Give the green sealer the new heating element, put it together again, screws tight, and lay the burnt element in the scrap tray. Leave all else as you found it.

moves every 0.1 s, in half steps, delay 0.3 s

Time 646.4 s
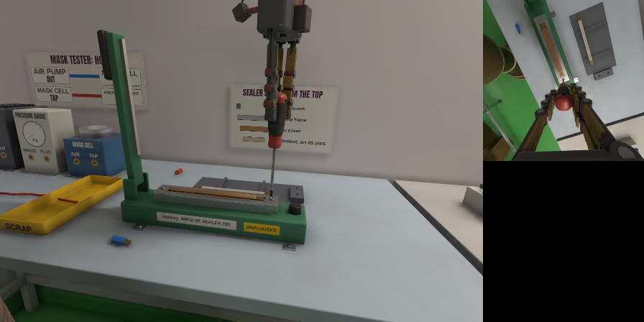C516 R521508372499600500557501582031e461388303

R501496498500576500500
R499496498500532500500
hold
hold
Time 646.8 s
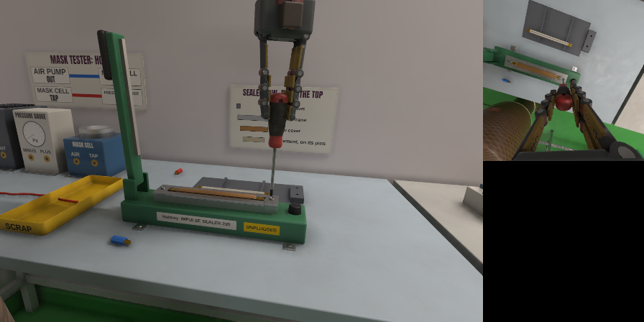C516 R522508372500600500600500508031e461388303

hold
R496504495
R498510492500492500500
R496508493500450500500
R494502495500406500500
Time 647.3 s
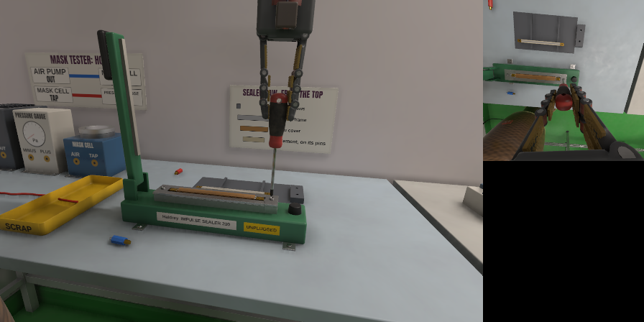C516 R522508372500600500600500494031e461388303

R493500496500378500500
R493500496500372500500
R492500494500372500500
R494500493500372500500
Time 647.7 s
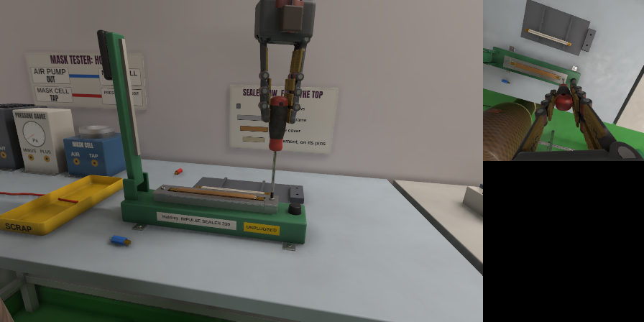C516 R522510372500600500597500526031e461388303

R495500491500372500500
R495500491500372500500
R497500490500370500500
R498500492499370498500
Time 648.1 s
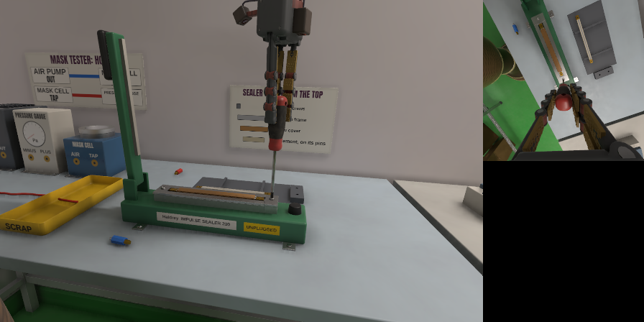C516 R521510371500600500540500591031e461388303

R500500492499372498500
R500500494499372498500
R502500493499372498500
R503500495499372498500
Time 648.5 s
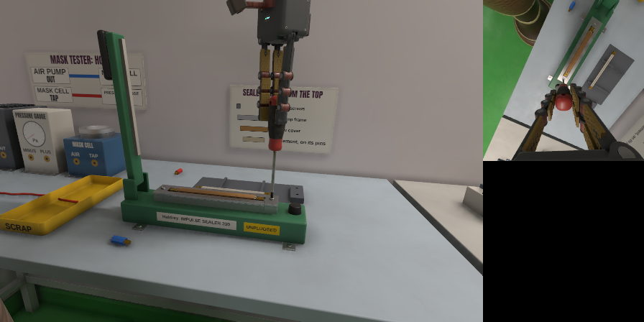C516 R521510370500600500453499588031e460388302

R503500495499372498500
R503500495499370498500
R503500497499370498500
R503500497499372498500
